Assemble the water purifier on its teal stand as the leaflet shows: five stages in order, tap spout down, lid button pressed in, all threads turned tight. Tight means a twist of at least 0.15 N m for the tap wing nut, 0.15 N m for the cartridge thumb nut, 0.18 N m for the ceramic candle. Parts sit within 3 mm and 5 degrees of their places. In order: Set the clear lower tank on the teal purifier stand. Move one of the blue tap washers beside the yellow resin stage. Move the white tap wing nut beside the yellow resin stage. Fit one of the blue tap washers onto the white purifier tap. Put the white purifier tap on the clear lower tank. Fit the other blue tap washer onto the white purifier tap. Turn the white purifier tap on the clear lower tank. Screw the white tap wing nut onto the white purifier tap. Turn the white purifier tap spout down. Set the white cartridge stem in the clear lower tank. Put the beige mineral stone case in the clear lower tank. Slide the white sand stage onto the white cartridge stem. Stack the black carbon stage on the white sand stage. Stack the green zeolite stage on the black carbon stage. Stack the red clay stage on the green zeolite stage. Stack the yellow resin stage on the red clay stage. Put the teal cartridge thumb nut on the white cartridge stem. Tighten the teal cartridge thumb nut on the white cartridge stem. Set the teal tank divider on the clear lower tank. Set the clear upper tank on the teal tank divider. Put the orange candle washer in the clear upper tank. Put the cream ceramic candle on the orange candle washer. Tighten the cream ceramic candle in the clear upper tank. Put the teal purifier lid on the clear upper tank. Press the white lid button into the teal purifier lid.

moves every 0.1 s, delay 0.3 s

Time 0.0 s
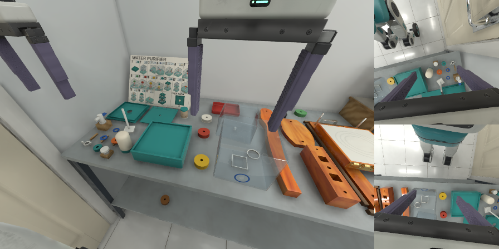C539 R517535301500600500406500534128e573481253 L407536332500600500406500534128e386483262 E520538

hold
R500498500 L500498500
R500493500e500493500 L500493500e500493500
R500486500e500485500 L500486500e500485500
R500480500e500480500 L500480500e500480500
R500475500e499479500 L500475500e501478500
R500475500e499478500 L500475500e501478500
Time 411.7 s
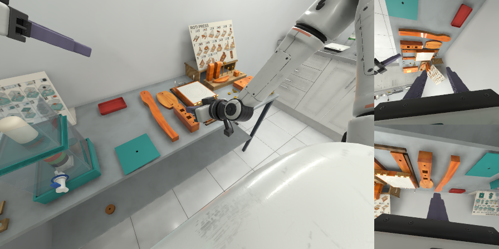C547 R497596368447554566419491442000e565492322 L423528354530559575413485548061e388506232 E468546

hold
hold
hold
R500500500500500501500
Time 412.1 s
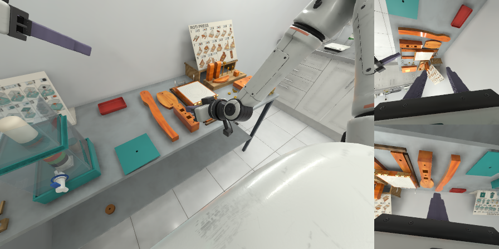C547 R497595368447553566419492442000e564491322 L423527354530559575413485547061e388506232 E468546

R499499500
R499498499499499502500
R498497498498497503500
R497496496497496504500
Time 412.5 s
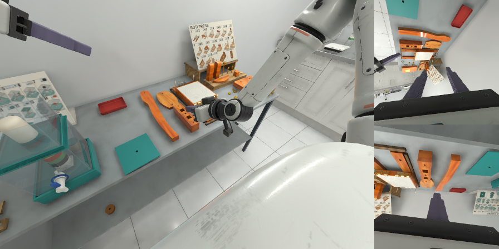C547 R497595368447553566419491442000e564491322 L423527353530559575413485547061e387506232 E468546

R497495495496496505500e518502496
R496495493496495506500e522505496
R496494492496494507500e528508494
R497494489495493507500
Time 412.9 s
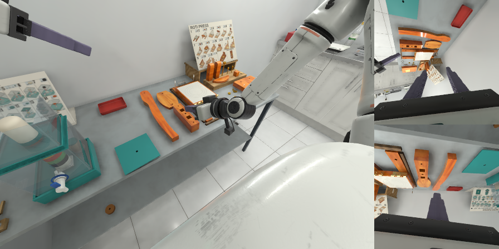C547 R496594367441552562422485439000e569492321 L423527353530559575413485547061e387506232 E468546

R497495487495492507500
R497496485495491506500
R498497483495491505500e536521488
R500500481495491505500e535525487
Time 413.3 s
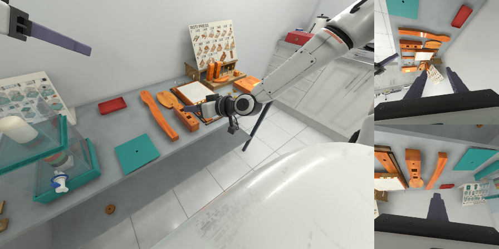C547 R494591363431550552430473434000e581495318 L423528353530559575413485547061e387506232 E468546

R500503480496490504500e534531487
R501507480497490502500e533537486
R501510480497490501500e530543485
R500514481498491499500e526546485
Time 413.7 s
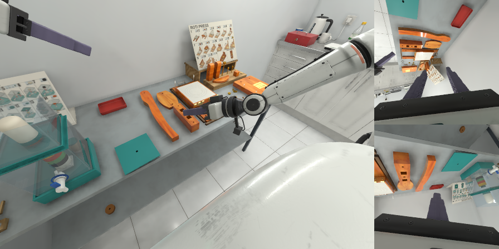C547 R494591355421547539442463427000e597504314 L423527353530559575413485547061e387506232 E468546

R499518484500493497500e521550486 Le500499500
R497520487501494496500e515552488
R495523492502495495500e508554489
R493524496503497494500e502555490
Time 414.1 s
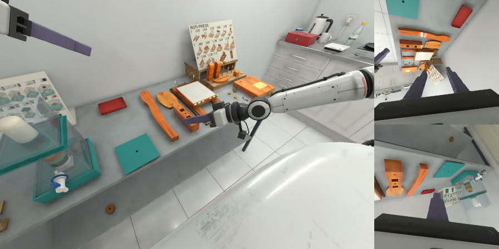C547 R494596347416548525453460421000e610522307 L423527353530559575413485547061e387506232 E468546

R491523500504499494500
R489521506504502494500
R486518510505504494500
R484514513505506494500
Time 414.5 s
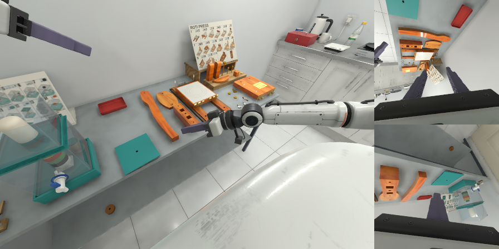C547 R491606344419554522455466417000e614546302 L423527353530559575413485547061e387506232 E468546

R483509516506507494500e474543499
R482505518506509495500e471538501
R482500519506510496500
R482496518506510497500
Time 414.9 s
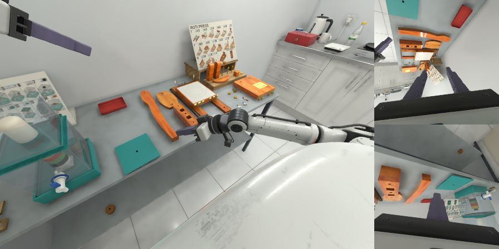C547 R485613348425559531447477418000e607569300 L423527353530559575413485547061e388506232 E468546

R483492517505511499500
R485488515505511500500
R487487513505510500500
R488487512504509500500
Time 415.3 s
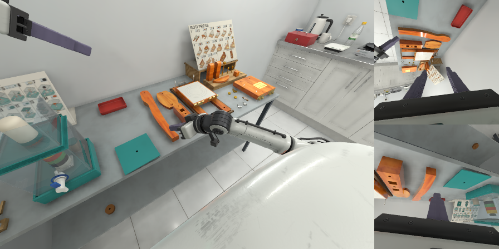C547 R478613355433560545437486424000e593584300 L423527353530559575413485547061e388506232 E468546

R490487510503509501500
R492488508503508501500
R494490505502506501500
R495491504501504501500
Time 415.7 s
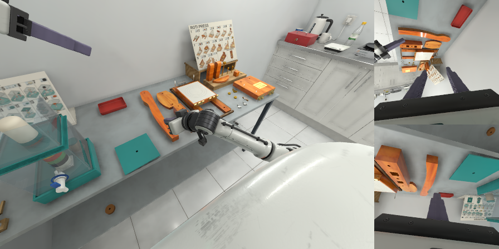C547 R471607362442556560424491435000e580593300 L423527353530559575413485547061e388506232 E468546

R497495502501503501500
R499498501
hold
hold
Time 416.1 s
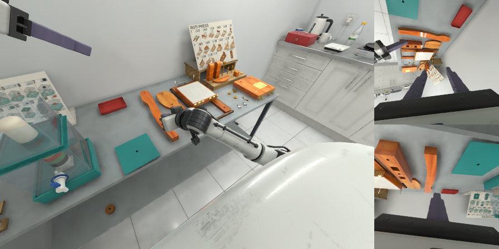C547 R469603364446553566419491441000e572596300 L423527353530559575413485547061e388506232 E468546

R495508497 L498509496501494499500
R489517494 L496519492501488498500
R486523491 L495526488502484496500e494488479
R485526490 L495530486502482496500e499480479
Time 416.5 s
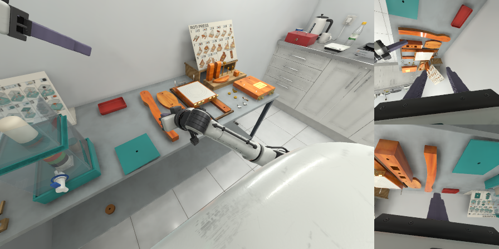C547 R469603364447553566419491442000e571596300 L423527353530559575413485547061e388506232 E468546

R484528489 L495534485501482496495
R484527490 L495537485501482495500e498498493
R484528490 L495539485501482495489e494512499
R487526492 L494543485501481496500
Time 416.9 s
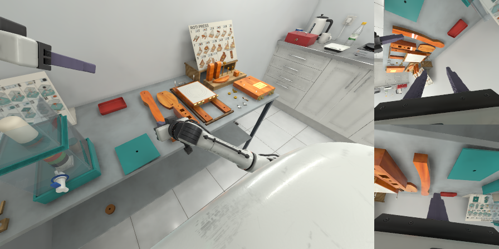C547 R462614360447553566419491442000e567600296 L421540348513556582403488523061e385501223 E468546

R493521496 L494546485502481496480
R498514498e501499498 L495549486503482496500
R500506499500499500500e503498501 L495551487502483496490
R500501500e501499501 L496551488502485497500
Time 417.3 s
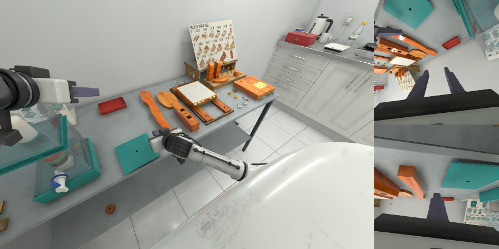C547 R456624357447553566419491442000e562604290 L419556342496555584400494499050e384503222 E468546

L496552488502487497489
L496553488501488497500e504536517
L496554489501488497490e507537517
Re500502501 L497553489501488498500e509538517
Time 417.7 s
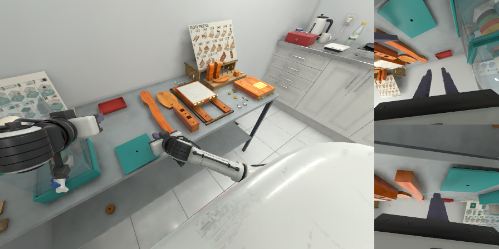C547 R456628356446553566419491442000e563604289 L416581335476552582404501472022e382519229 E468546

L497554488501488498490e511541514
L496551489501488498500e512538512
L497552489501489497500e514537510
L498543492501492498500e513532507
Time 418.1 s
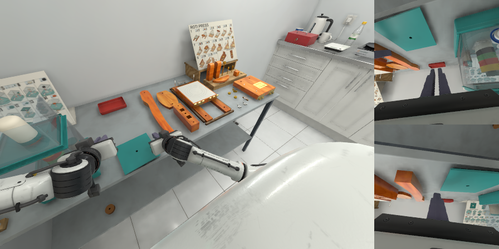C547 R456627356446553566419491442000e563604289 L415604330464552577411505455000e384535236 E468546

L499530495500495499500e509521504
L500518497
hold
L500501500
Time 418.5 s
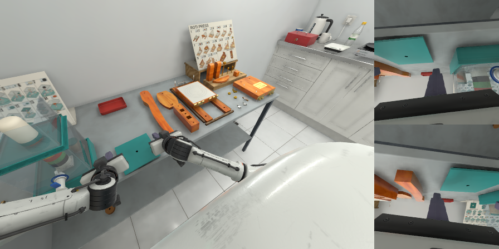C547 R456628356446553566419491442000e563604289 L414625327454552572419509442000e390551241 E468546

hold
hold
R500505500 L500505501
R500513500500501500500 L500513501
R499519500 L501519501500501500500
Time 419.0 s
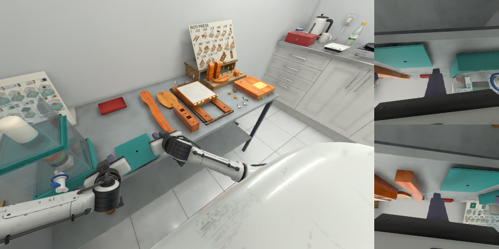C547 R456627356446553566419491442000e563604289 L414628326454553572419509442000e391554241 E468546

R499520500 L501520501
R499517499 L502516501e506507503
R498511498 L503510502
R496505497 L504505503
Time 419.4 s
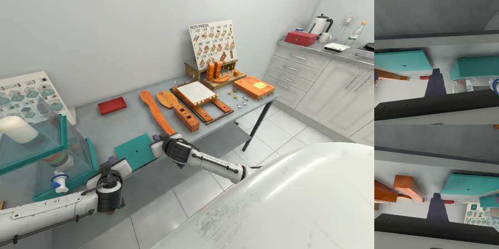C547 R456632356447553566419491442000e562605288 L414632327454553572419509442000e392557241 E468546

R495502496 L505502503
R496500497 L503500503
R498500499 L502500501
R498500499500500500500
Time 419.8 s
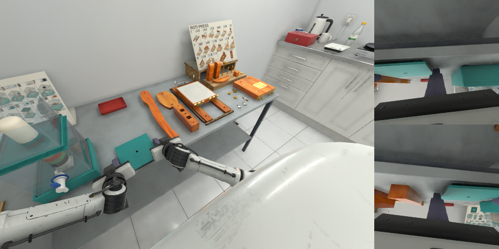C547 R455638356447553566419491442000e561606285 L415638327455552572419509442000e395560243 E468546

hold
hold
Re503496511
Re507490524
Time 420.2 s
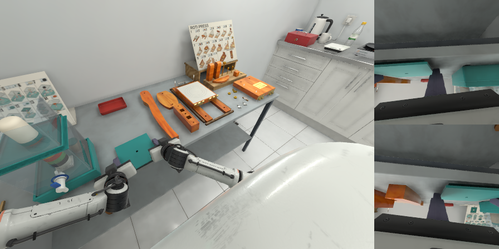C547 R454638355447553567419492443000e560606285 L415638328454552572419508442000e396561243 E468546

Re508485530
Re507482531
Re505481531
Re503480530
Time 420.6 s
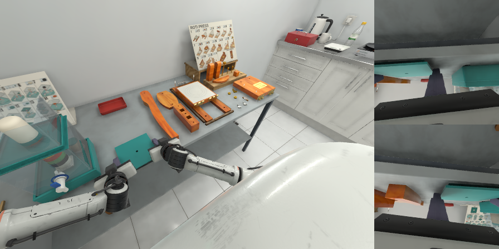C547 R454637355448553567418492443000e561604290 L415638328454552572419508442000e395561243 E468546

Re501479529
Re499479528
Re497478526
Re496477525
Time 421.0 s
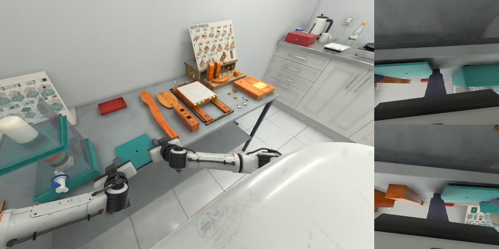C547 R454638355448552567418492443000e564597302 L415638328454552572419508442000e396561243 E468546

Re494477523
Re492477522
Re491476521
R499496498e493479516 L502495501
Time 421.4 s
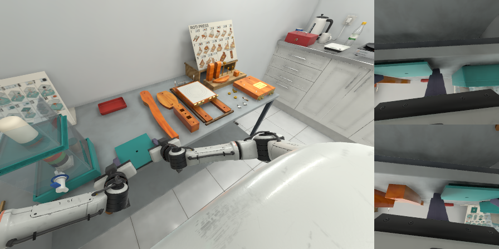C547 R454638355448552567418492443000e563587314 L415638328454552572419508442000e396561243 E468546

R499488498e498485510 L502487501
R498475498 L501475501
R498463498 L501464501e489476499
R498455499 L502455502500501499500
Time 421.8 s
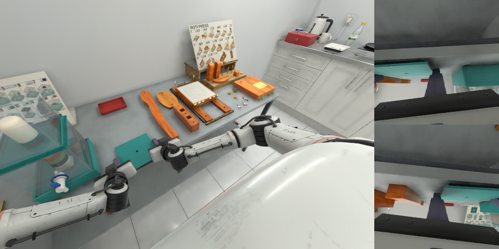C547 R454637355448552567418492443000e559578322 L416637328454553572419508442000e395560243 E468546

R499451499 L502451502
R498449499e501478511 L501449501e490470496
R498449498500500500500e498477511 L501449501e491468498
R498449499e498478510 L502449502e493470496
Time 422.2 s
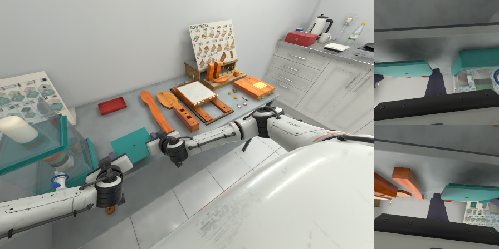C547 R454623355448553567418492443000e561572325 L416623328454553571419508442000e391552243 E468546

R498449499e499478509 L502449501e494471494
R498449498e498478508 L501449501e495471493
R499449498e497478508 L501449501e495472494
R498449498e496477507 L502449502e497472492
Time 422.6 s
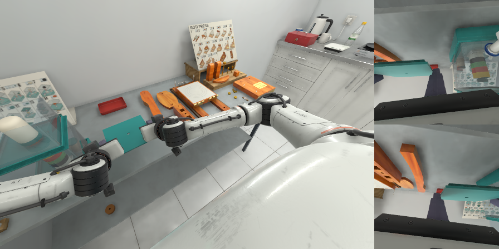C547 R454604355449553567418492444000e561563330 L415604328455553571419508442000e388539241 E468546

R498449498e494476507 L502449501e498471493
R498449498e493476506 L501449501501501500500e499473492
R498449498e492476505 L501449501e500475492
R495450497500500501500e488476504 L498450500e499476489
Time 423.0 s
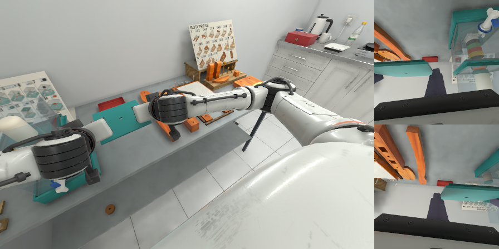C547 R454580355449553568418492444000e559553333 L416580328455553571419509442000e386527238 E468546

R489452495e480476504 L492452498e496478484
R478460491e472474502 L482460494500501500500e491483476
R467473487e463477500 L470473490
R459486484e456486497 L463486488
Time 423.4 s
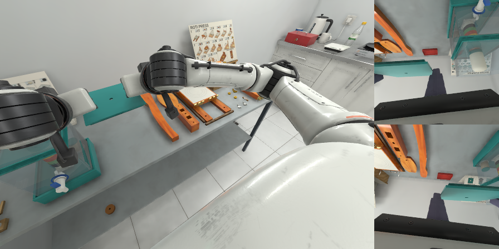C547 R454561355449553568418492444000e555542336 L415561328455553572419508443000e386515234 E468546

R456495483e455493493 L459495487
R456501483e457495491 L459501486
R456502483 L460502486501502500500
R456501483500500501500 L460502486
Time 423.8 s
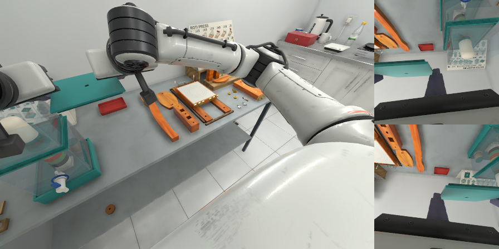C547 R441547351449553568417492444000e540534336 L403547324455553572418508443000e380512222 E468546

R456502482 L459502485
R456502483 L459503485
R456502483 L459503486e497508469
R456502483 L459502486e499505471
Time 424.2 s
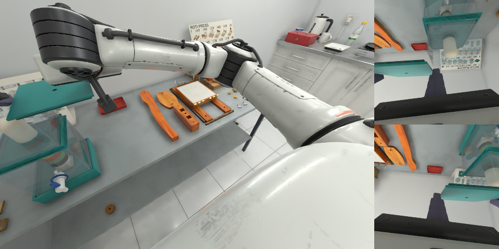C547 R423547344450553568417492445000e522532330 L384547318456553573418508444000e374517205 E468546

R456502482 L459502486
R458502483 L462502487
R462502485e471495473 L465502488
R473501488 L476501491
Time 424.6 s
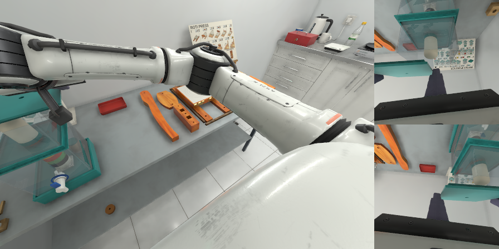C547 R405549338450553568417492445000e505531321 L366549311456553573418508444000e372521191 E468546

R487499493 L490500496
L500499500500501500500
hold
hold
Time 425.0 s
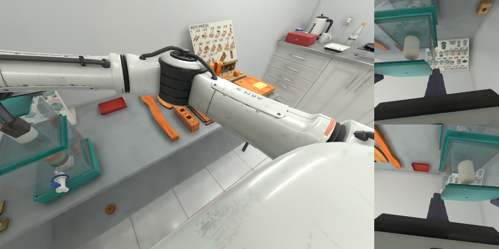C547 R390550332450553568417492445000e493529310 L351550306456553573418509444000e373525183 E468546

R498500498
hold
hold
R499505498499501498500 L502507503500502497500
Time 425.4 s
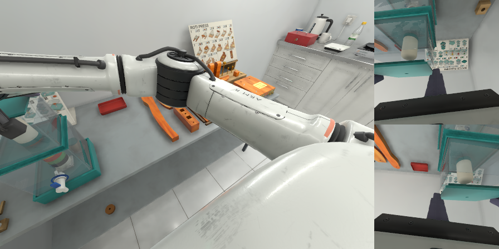C547 R389550332450553568417492445000e493529310 L350550305456553573417508444000e373525182 E468546

R500509497499502495500 L501515503500503494500
R499511496 L501516502
R499509497500500499500 L502511501500501498500
R497505499500500500500 L500505502
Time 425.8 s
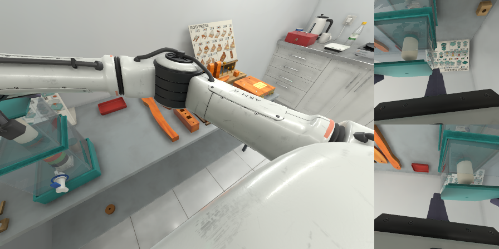C547 R389552332452555569416494446000e492529309 L350553306459555573417510445000e373525182 E468546

R494502500 L498502503
R495503499500500502500 L499501502501501501500
R498505498500499504500 L501500502502501503500
R499506498500499504500 L502500502502501504500
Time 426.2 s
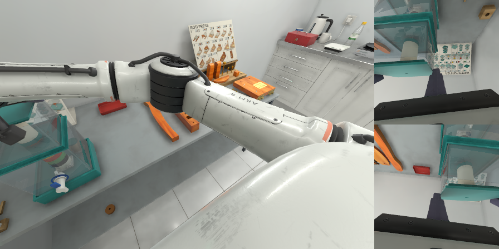C547 R389555331454556569415496447000e490530307 L349557306461556573417512446000e373526182 E468546

R499506498501499504500 L502501502501501503500
R499506498 L503503501
R500505498 L503504501500500501500
L503503501
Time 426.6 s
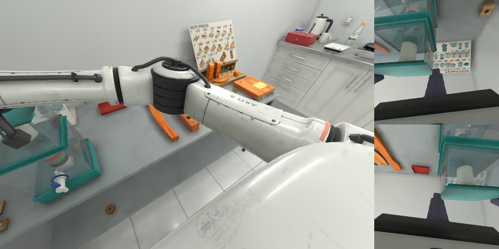C547 R388557332452553570415493448000e491532308 L349557306459553574416509447000e373527181 E468546

hold
R499500499
hold
hold
